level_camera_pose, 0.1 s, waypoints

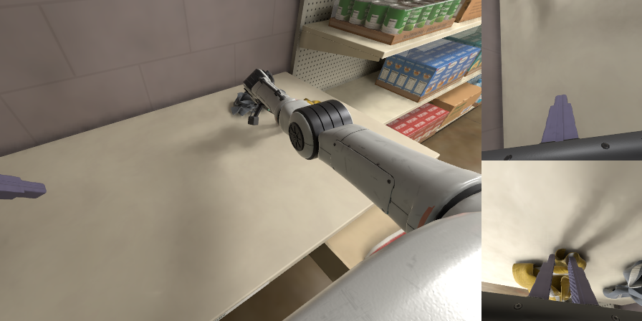R 170 489 706, 48 77 42, -66 0 75, 26. L -383 341 273, 9 84 54, 49 43 -76, 0. Base. Head -32 44. Camera 1330, 0 70 72, 100 0 0
R542622427548577542434500575026 L404585318509584554549543424000 B500500500 E500500

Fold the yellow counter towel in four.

R542622427548577542434500575022 L404585318509583555548545425000 E501500
